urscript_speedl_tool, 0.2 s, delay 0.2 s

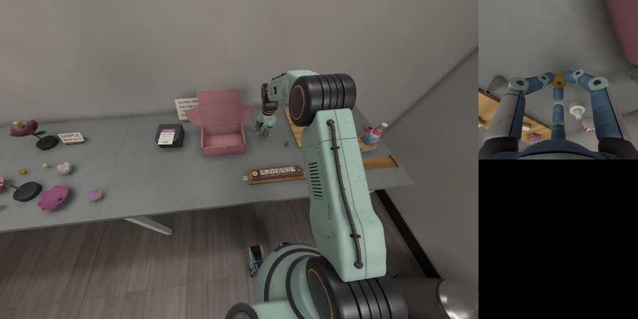R 134 653 587, 1 100 2, -46 -1 89, 19, tips 0 -16 146, 16 9 146, -15 9 146. Base. Head -6 57. Camera 700, 0 84 54, 100 0 0

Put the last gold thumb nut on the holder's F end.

speedl(in_tool([-0.066, -0.230, -0.111, -0.45, -0.12, 0.89]), a=5)
rq_move(248)
set_thumb([0.000, 0.000, 0.000])
set_index([0.000, 0.000, 0.000])
set_middle([0.000, 0.000, 0.000])
set_base([0.000, 0.000, 0.00])
set_head([0.00, 0.00])
